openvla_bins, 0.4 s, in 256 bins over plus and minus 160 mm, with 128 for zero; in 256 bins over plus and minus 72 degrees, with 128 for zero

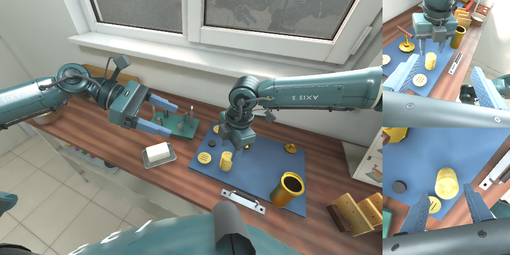R 121 71 507, 0 71 70, 33 66 -67, 51. L -54 -20 391, 90 37 23, -11 70 -70, 78. Base. Camera 514, 0 -71 -70

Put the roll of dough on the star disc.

127 155 153 128 128 128 119 128 128 128 128 128 128 181 128 128 128
